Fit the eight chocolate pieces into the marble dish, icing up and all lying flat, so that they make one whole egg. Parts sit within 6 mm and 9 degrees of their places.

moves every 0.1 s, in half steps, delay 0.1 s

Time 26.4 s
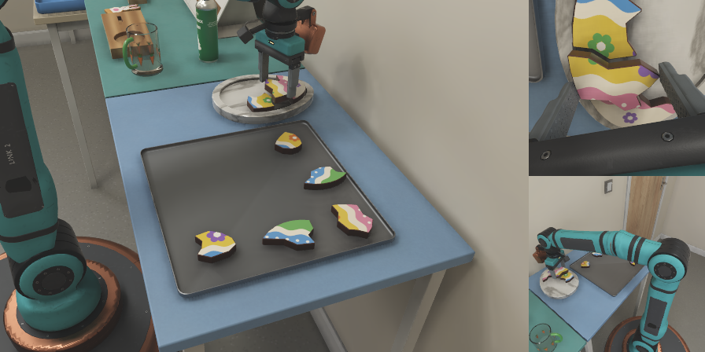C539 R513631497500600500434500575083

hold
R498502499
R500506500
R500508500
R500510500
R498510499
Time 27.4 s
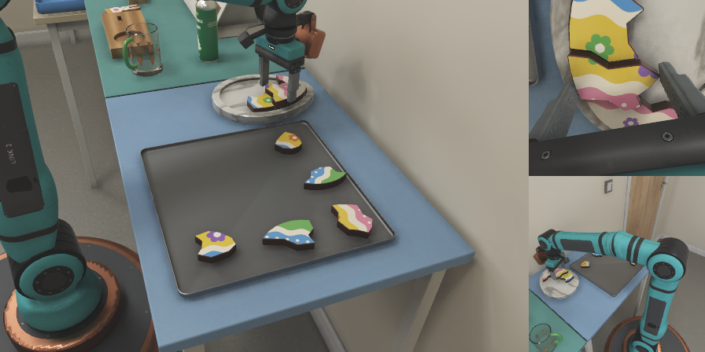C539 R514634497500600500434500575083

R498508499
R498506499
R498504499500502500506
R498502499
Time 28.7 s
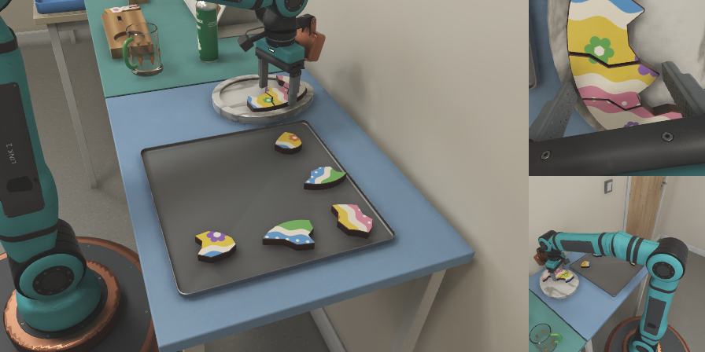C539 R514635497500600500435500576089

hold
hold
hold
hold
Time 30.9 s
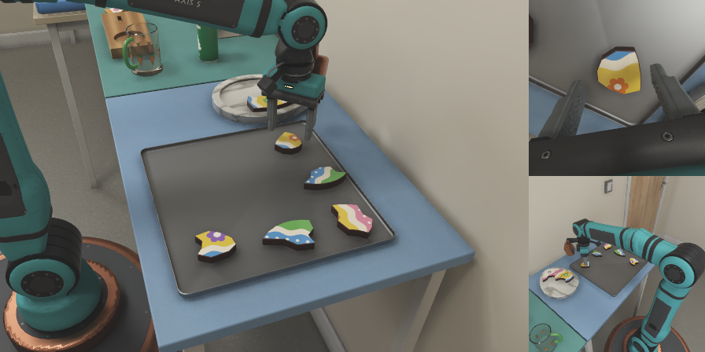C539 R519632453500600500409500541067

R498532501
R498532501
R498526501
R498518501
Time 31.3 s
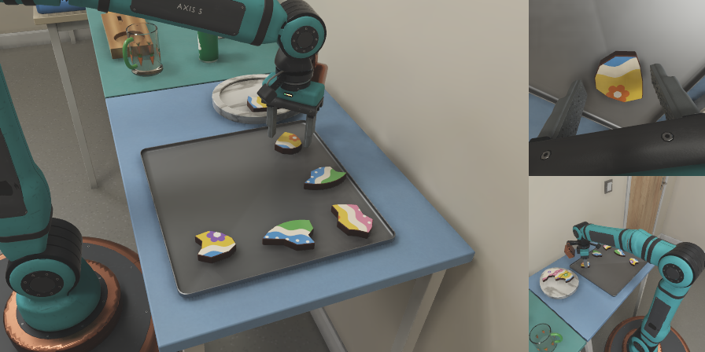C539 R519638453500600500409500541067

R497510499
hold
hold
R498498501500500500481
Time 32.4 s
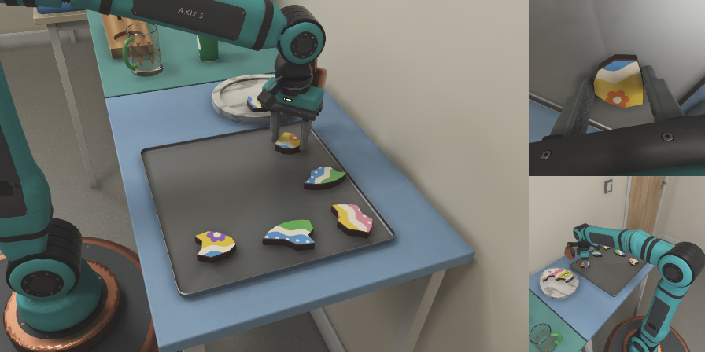C539 R519639453500600500409500541051

R498484501
R495468504
R488444523500506500500
R479428547500516500500
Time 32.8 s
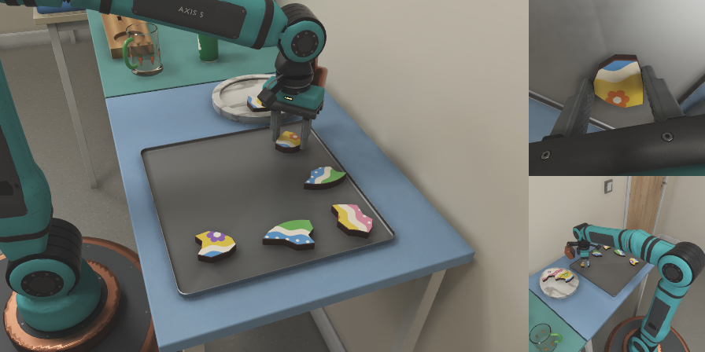C539 R519638453500600500409500541051

R465434588500532500500
R450454622500544500500
R441476647500552500500
R437490659502556499500
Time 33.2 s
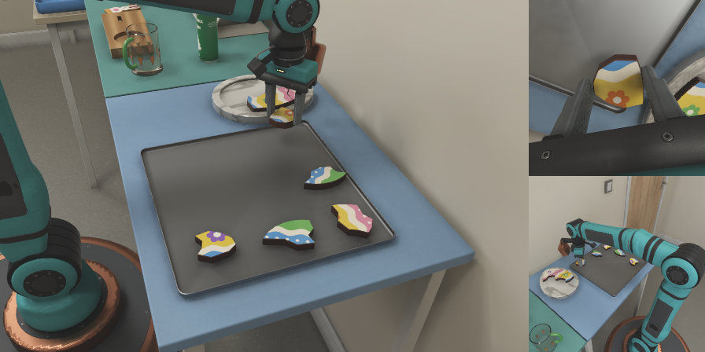C539 R514628467500600499417500556051

R434500664502558499500
R434506663503560500500
R434514661503558500500
R438518652502556501500
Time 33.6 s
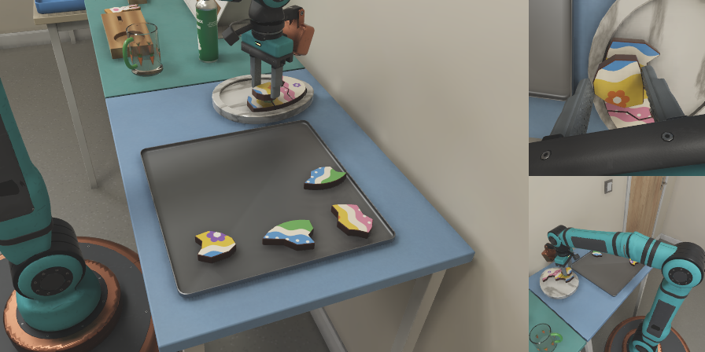C539 R505627489500600499435501576051

R449518621502544501500
R464514586502532501500
R479508548
hold
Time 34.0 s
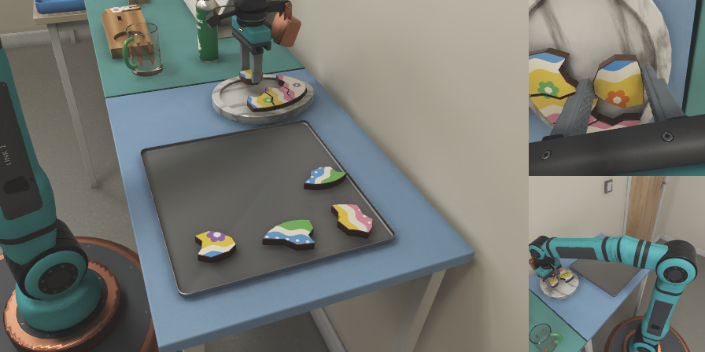C539 R497631511500600499458501591051

hold
hold
hold
hold
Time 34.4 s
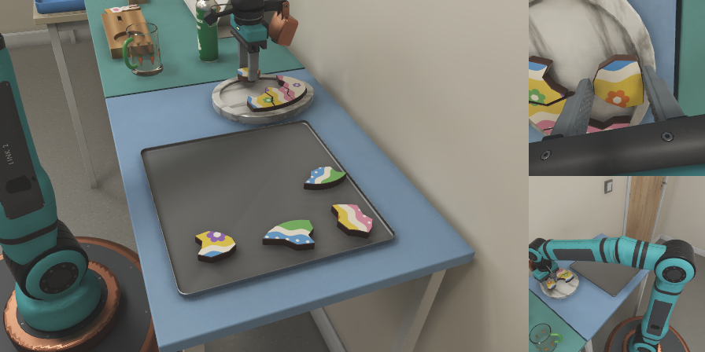C539 R496631513500600500460500592051

R499502497
R499506497
R499508497
R499510497
R498510499
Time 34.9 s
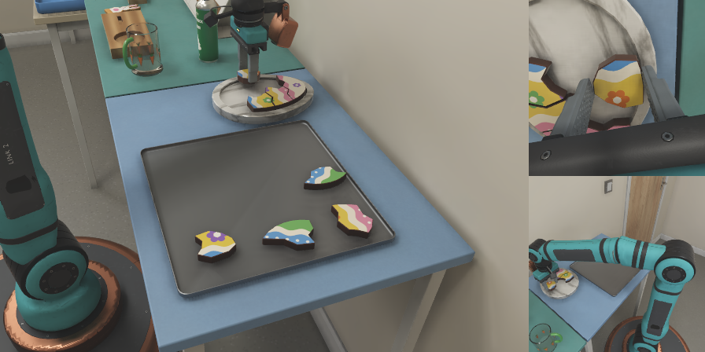C539 R496632513500600500460500592051

R498510499
R498510499
R499510497
R499510497
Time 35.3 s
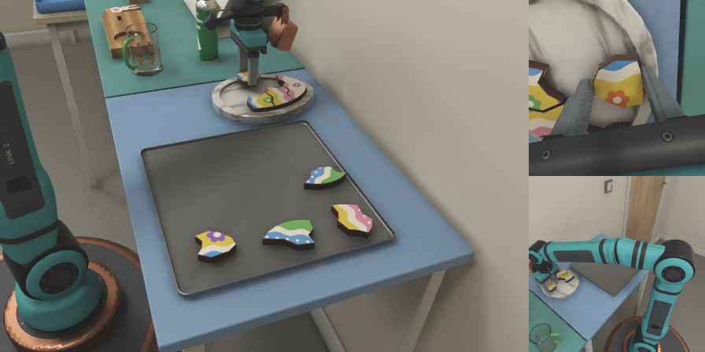C539 R496634513500600500460500592051

R499508497
R500506500
R500504500500500500510
R498502499500500500506
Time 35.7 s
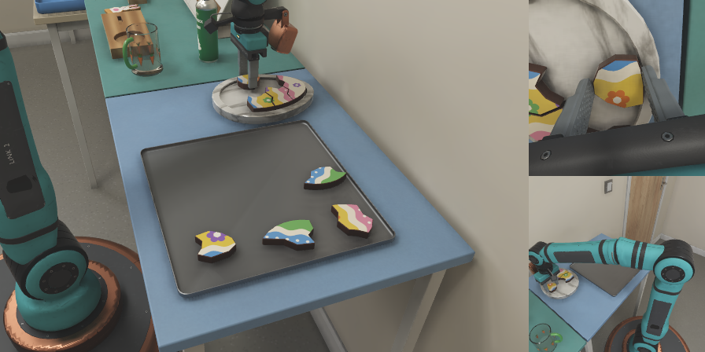C539 R496636513500600500460500592052

hold
R499494497
R499488497
R499484497
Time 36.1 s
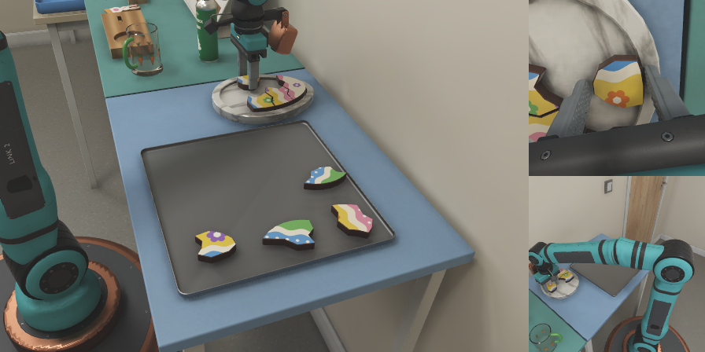C539 R496636513500600500460500592057

R498484499
R498488499
hold
hold
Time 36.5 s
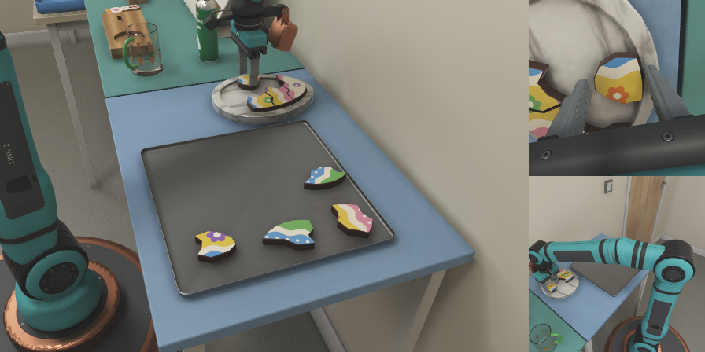C539 R496634513500600500460500592057

hold
R500488496
R503480488500500500507
R514468463
R530462430501502498500
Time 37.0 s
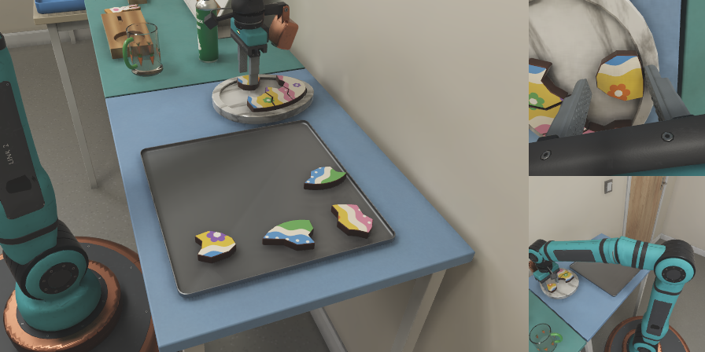C539 R496632512500600500460500592064

R547466392501504498500
R557476364500506500500
R564488347500506500500
R566496341498506499500
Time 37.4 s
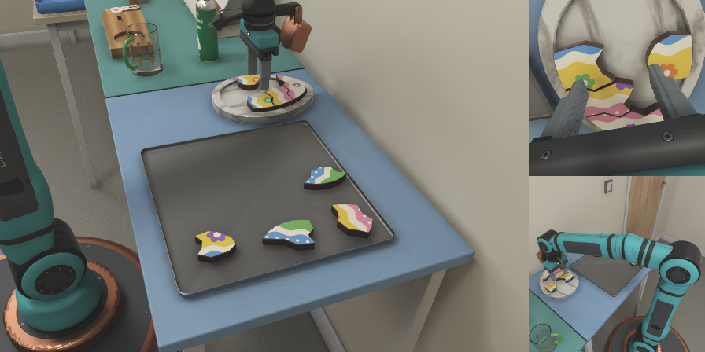C539 R504628496500600500462500592064

R569498340498506499500
R568498340498506499500
R569498340
R568498338498506499500
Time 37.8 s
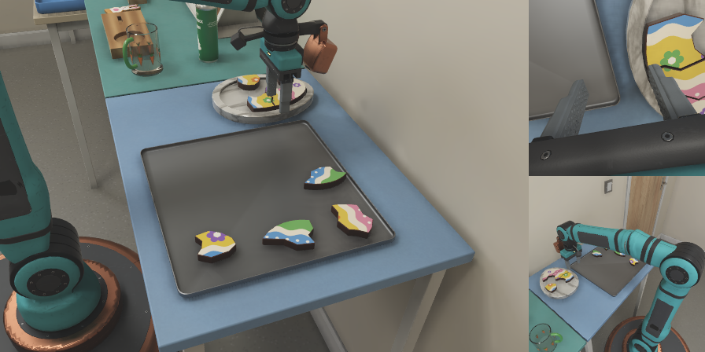C539 R516628468500600501465499594064

R569502338
R569506340498506499500
R566516343499506497500
R562522352
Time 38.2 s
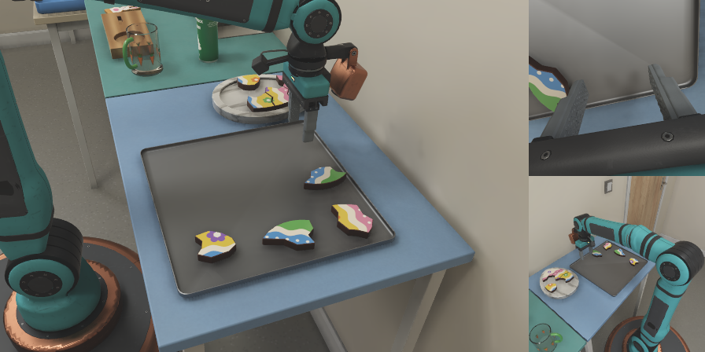C539 R525628447500600501468499595064

R549522379498504499500
R534518414
R519510454
hold
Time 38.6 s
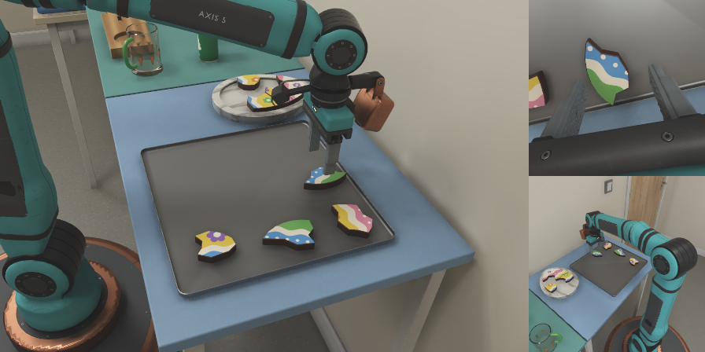C539 R533632428500600501470499595064

hold
hold
hold
R498510499
R498522499
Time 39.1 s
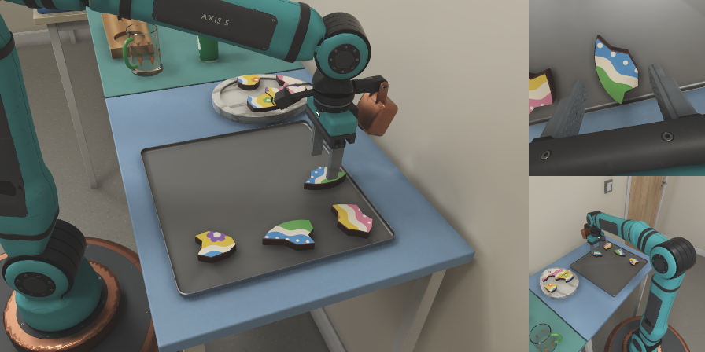C539 R534632427500600500470500595064

R498532499
R497534501
R497528501
R497520501
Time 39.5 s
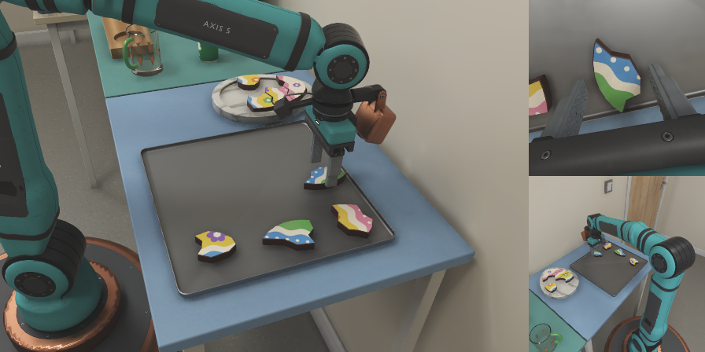C539 R534638427500600500470500595064

hold
hold
hold
R498498499501500498480
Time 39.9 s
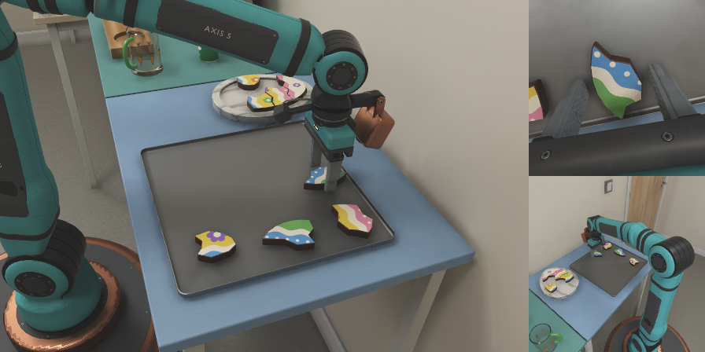C539 R534639427500600500470500595064

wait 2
R497498501
hold
R497498501500500500496
hold
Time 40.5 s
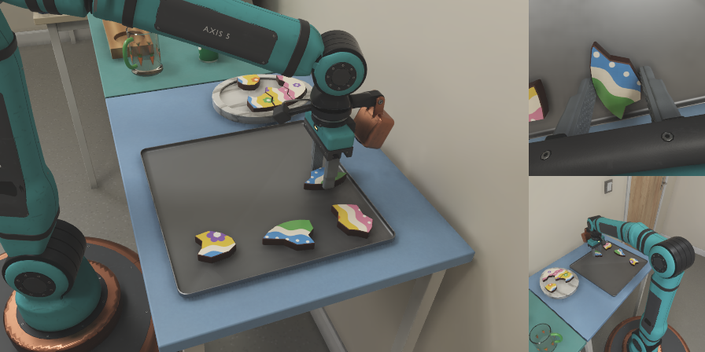C539 R534639427500600500470500595047

hold
R497484501
R497468503498504499500
R487442521498518499500
R472428543500538500500
R450434579500566500500
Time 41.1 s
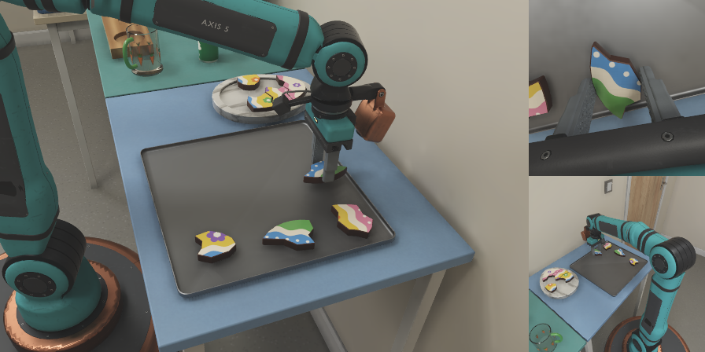C539 R533634428500600500474500597047

R431454609500590500500
R421476630500606500500
R418490637500614500500
R416496638502616500500
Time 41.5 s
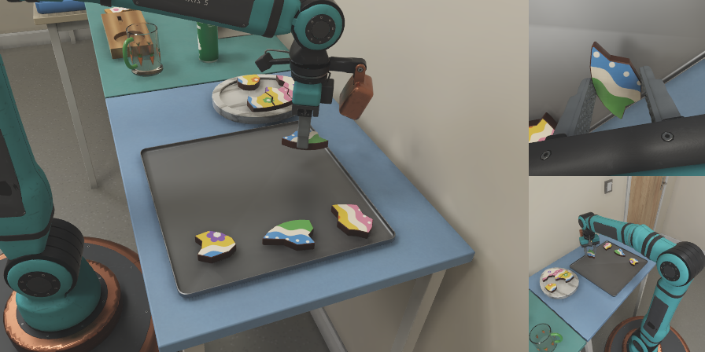C539 R523627445500600499521501598047

R416496638502616499500
R415498638503616501500
R416498638501616502500
R416498638501616501500
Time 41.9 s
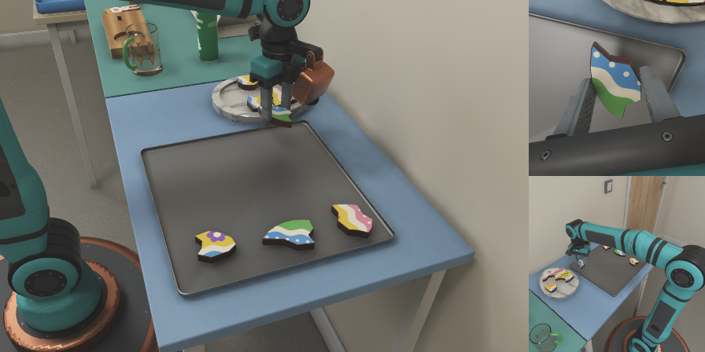C539 R511627466500600499575500567047

R416502637502616501500
R415506636502616501500
R417514636502616501500
R421518632502610500500
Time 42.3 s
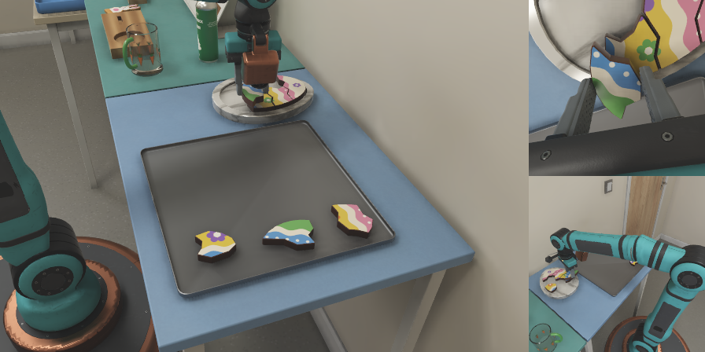C539 R496628490500600499600500502047

R436518607502590500500
R454514575502564502500
R473508540502536501500
hold
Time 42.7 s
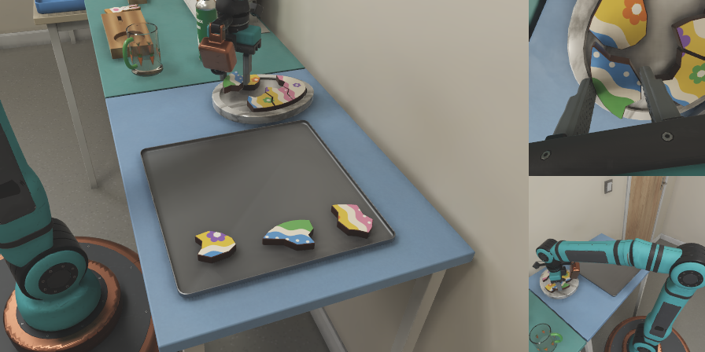C539 R488631504500600499593500463047

R494500507
hold
hold
hold
